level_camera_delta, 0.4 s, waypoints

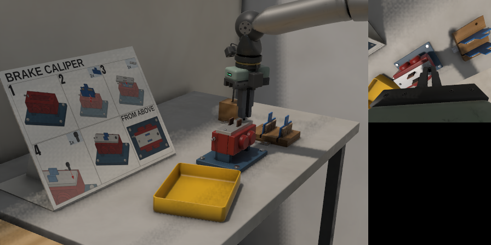R 171 411 1383, 0 100 0, 85 -1 53, 9. Camera 524, 1 31 95, 100 -4 0

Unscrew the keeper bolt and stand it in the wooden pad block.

R504470509500512500491
